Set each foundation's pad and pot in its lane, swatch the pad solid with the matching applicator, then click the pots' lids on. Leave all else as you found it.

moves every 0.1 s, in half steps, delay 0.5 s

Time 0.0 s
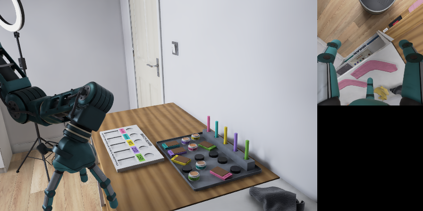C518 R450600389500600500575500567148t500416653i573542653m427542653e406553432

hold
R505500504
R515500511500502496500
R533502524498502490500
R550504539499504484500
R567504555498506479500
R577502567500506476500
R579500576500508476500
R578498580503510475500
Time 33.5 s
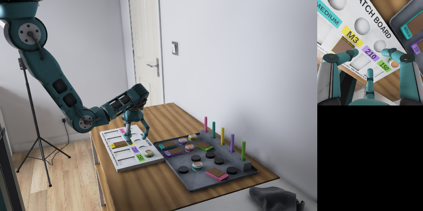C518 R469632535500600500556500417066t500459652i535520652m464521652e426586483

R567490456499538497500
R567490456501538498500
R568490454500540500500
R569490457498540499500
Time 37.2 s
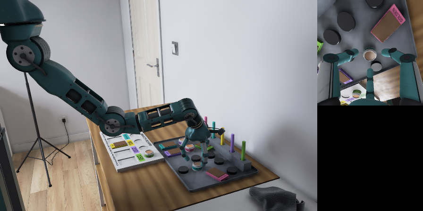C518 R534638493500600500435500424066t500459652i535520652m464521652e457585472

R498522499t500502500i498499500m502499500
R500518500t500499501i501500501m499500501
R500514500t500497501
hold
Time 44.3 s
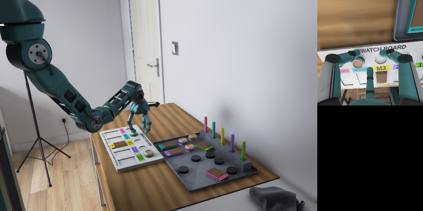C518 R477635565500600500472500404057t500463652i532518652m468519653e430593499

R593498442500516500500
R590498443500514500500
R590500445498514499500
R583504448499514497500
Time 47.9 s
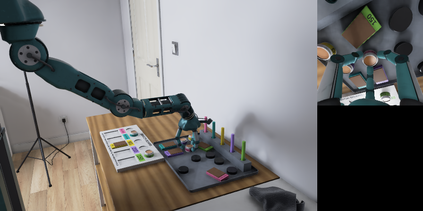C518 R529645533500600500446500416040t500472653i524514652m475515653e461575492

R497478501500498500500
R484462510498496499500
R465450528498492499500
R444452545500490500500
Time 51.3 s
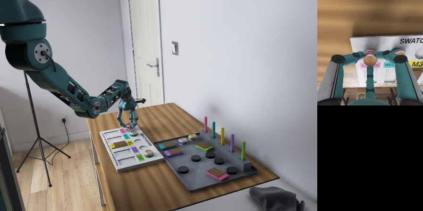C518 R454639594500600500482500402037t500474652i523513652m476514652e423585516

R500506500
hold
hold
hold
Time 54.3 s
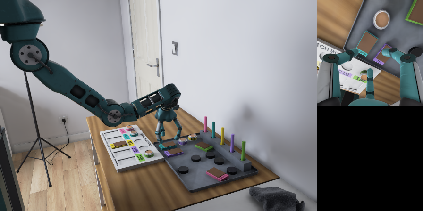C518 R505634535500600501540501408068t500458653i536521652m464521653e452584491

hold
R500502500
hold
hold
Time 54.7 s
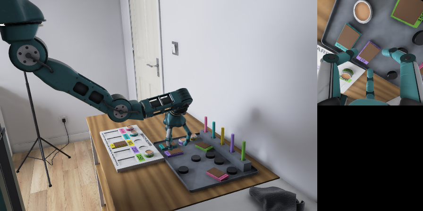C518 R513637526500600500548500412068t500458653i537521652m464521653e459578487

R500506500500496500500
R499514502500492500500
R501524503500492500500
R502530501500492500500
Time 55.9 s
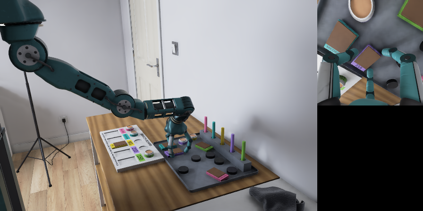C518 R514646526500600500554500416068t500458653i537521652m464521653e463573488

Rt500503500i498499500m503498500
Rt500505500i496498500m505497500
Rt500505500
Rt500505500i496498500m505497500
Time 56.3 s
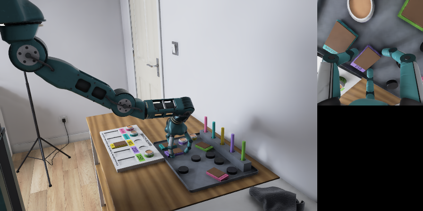C518 R514646526500600500554500416068t500458653i537521652m464521653e463573489

Rt500505500i496498500m505497500
Rt500501500i496498500m501500500
Rt500499500i496498500
Ri496498500
Rt500507499i495497499m508495498
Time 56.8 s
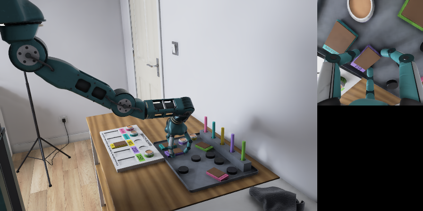C518 R514646526500600500554500416058t500463653i533519652m468518653e463573488

Rt500513496i490494496m514492495
R498498499t500517495i486491494m518489493
R497486501
R493470501i487492495
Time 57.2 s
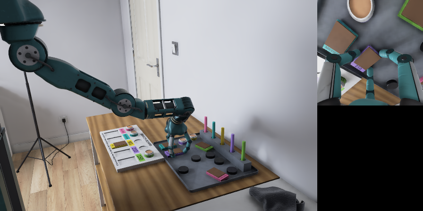C518 R514646526500600500554500416056t500463653i530517653m468518653e463573488

R471456502m515491494
R446452502m515490494
R421458503
R401472505500498500500
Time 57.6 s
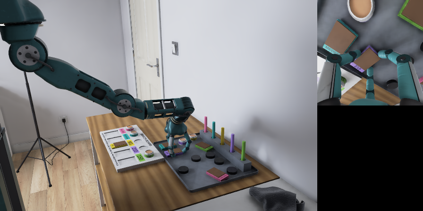C518 R514646526500600500554500416050t500466652i527516651m471517652e463574488

R387486505
R383496505i488491495m515490494
R386500504i488491495m515490494
R386504504i488491495m515490494
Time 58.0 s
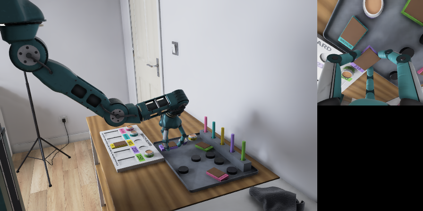C518 R506637526500600500554500416049t500466652i527516651m471516652e456582487

R392508505499498502500i488491495m515489494
R403512506i488491495m514489494
R423516504i488491495m514489494
R448522502i488491495m514489494
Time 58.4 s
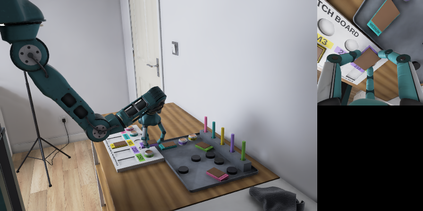C518 R480634527501600500554499416049t500466652i527516651m471516652e434598483

R471520500i488491495m514489494
R488514501i488491495m514489494
Ri489491495m514489494
R500504500i489490495m514488494
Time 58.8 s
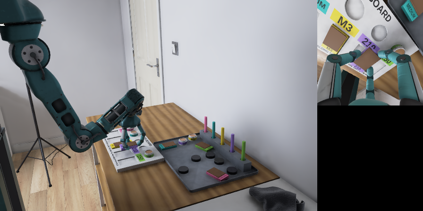C518 R461636528501600499555499417049t500466652i527516651m471516652e422603479

Ri489490495m514488494
Ri489490495m514488494
Ri489490495m514488494
Ri489490495m514488494
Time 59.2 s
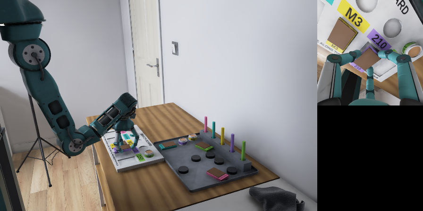C518 R455640528500600499555499417049t500466652i527516651m471516652e415605477

Ri489490495m513488494
R502500501500498500500i489490495m513488494
R501502503500494500500i489490495m513487494
R503506503500490500500t500515495i489490495m513487494
R503512503502490501500i490490496m513487495
R503514503502492501500i490490495m513487494
R502512501i490490496m513487495
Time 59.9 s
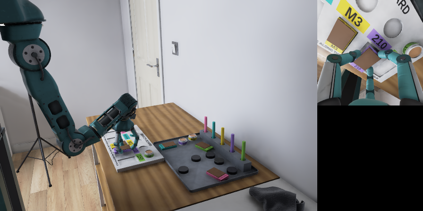C518 R455640528500600499555499417049t500466652i527516651m471516652e415605476

R500508500t500514495i490490495m513487494
Ri490490495m513487494
Ri490490496m513487495
Ri490490496m513487494
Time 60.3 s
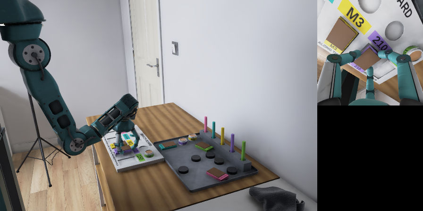C518 R456641529500600500560500420049t500466652i527516651m471516652e416604477

Ri490490496m513487494
Ri490490496m513487494
Ri491491497m513489495
R500502500t500507498i496495498m506494498
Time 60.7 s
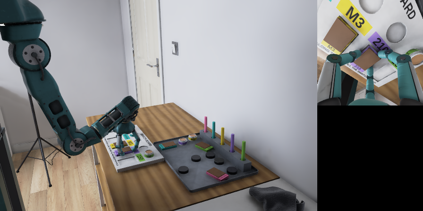C518 R456643529500600500561500421049t500466652i527516651m471517652e416604477

R500502500500502500500t500499500i499500500m500500501
Ri501500500m499500500
Rt500499500i501501500m498501500
R500494500500502500500t500499500i502501500m498501500
R503480499t500497500i503502500m497502500
R517466492500510500500t500494500i506504501m494504500
R536460479500524500500t500495500i506504501
R554462470500534500500m496502500
R565468464500538500500
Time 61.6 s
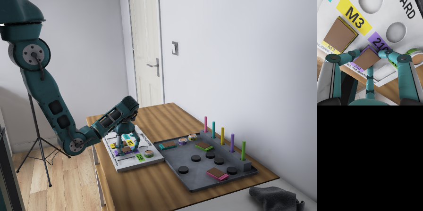C518 R456643529500600500560500420053t500463652i529517651m470517652e416604477

R572474463500540500500
R572480463500540500500i501501500
R572484463500538500500
R571484460498538499500
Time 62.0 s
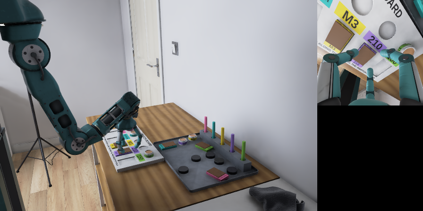C518 R459637527500600500553500415064t500458652i534519652m465520652e418604477

R571484460498540499500
R572484463500540500500
R572484463501538498500
R572484463499538497500
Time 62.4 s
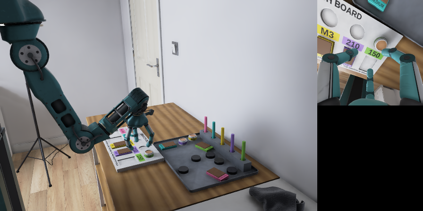C518 R476631518499600501524501403067t500458652i536521652m464521652e427602476

R571484460498538499500
R571484460500538500500
R573484461501540498500
R573484461499540497500
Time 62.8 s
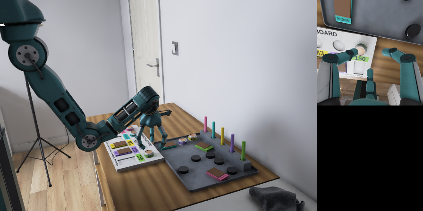C518 R489628511499600500498500400068t500457652i536521652m464521652e433599475

R572484463498538499500
R572484463498538499500
R570484462501538498500
R571484460501540498500
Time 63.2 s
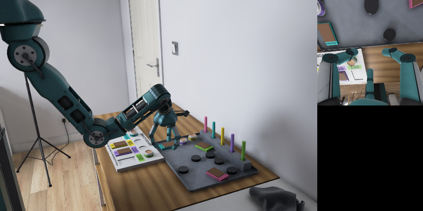C518 R506625502499600501467500405068t500457652i536521652m464521652e444594473

R573484461498540499500
R570484462498538499500
R567484465499536497500
R562486467501534498500
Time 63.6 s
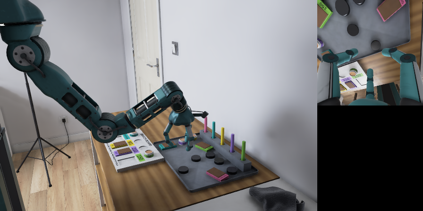C518 R522621494499600500442500419068t500457652i536521652m464521652e453588471

R550488473501528498500
R538492480499520497500
R523494489498512499500
R513496495500506500500
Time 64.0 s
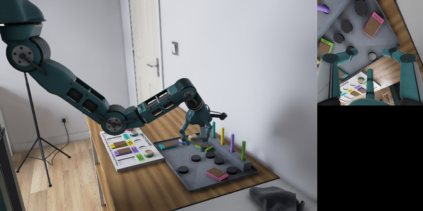C518 R535618487499600500423499436068t500457652i536521652m464521652e460582470

R505498498
hold
hold
hold
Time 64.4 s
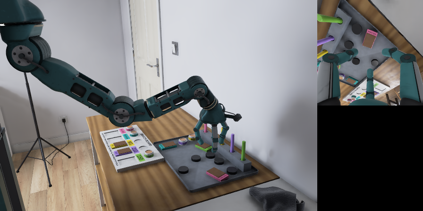C518 R547616481500600500411500454068t500457652i536521652m464521652e468573469

R500506500
R500518500e500518500
R500534500e500536500
R500548500e499548502
R500554500e497548501
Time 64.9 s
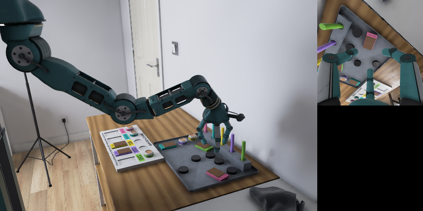C518 R548616480500600500410500456068t500457652i536521652m464521652e468572468

R500552500e497546501
R500546500e499544502
R500542500e500544500
R500540500e500544500
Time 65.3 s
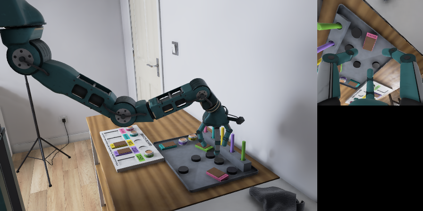C518 R548621480500600500410500456068t500457652i536521652m464521652e468579468

R500536500e500544500
R500526500e502536501
hold
hold
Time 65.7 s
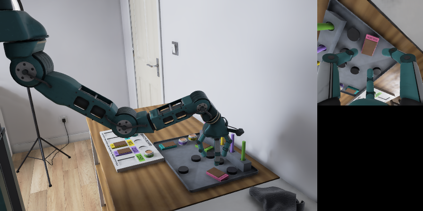C518 R548632480500600500410500455068t500457652i536521652m464521652e468588468

hold
hold
hold
R500506500500506500500
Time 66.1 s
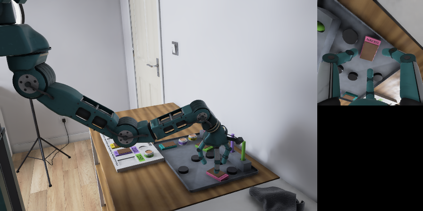C518 R548638480500600500410500455068t500457652i536521652m464521652e468595468

R500512500500510500500
R499522502498514499500
R499532502498514499500
R499534502500510500500
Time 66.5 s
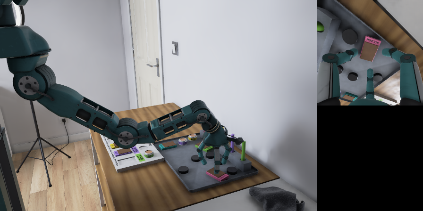C518 R548638480500600500410500455068t500457652i536521652m464521652e468595468

R500528500
R500518500
hold
R500502500
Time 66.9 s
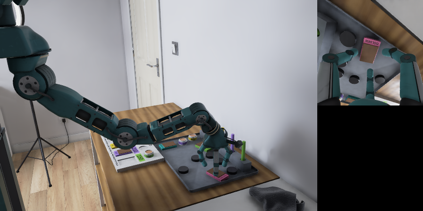C518 R548642480500600500407500464068t500457652i536521652m464521652e467597469

hold
hold
Rt500505500i496498500m504498500
hold
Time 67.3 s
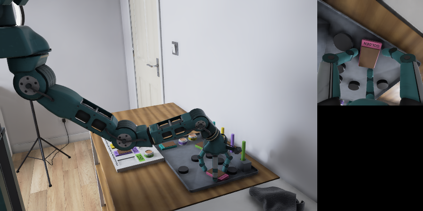C518 R548646480500600500406500466068t500457652i536521652m464521652e466598469

Rt500505500i496498500m504498500
Rt500505500i496498500m504498500
Rt500505500i496498500m504498500
Rt500505500i496498500m504498500
Rt500501500i499500500m501500500
Rt500505498i493496498m507496498
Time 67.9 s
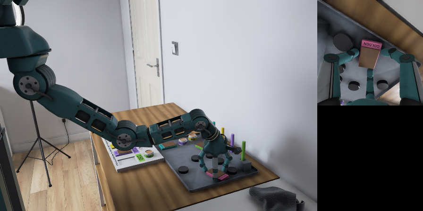C518 R548647480500600500406500465061t500462652i534519652m466519652e466598469

Rt500511497i487493496m513492496
Rt500515495i483490493m518490493
R500492500i484491494m516491494
R500476500
R485462513500494500500t500513496
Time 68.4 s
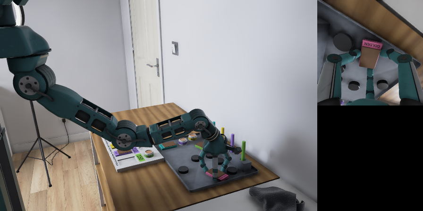C518 R548646480500600500406500465055t500465653i531518653m468518652e466598469

R459456536500484500500
R433464559500478500500
R419478570499474502500
R413490574499474502500
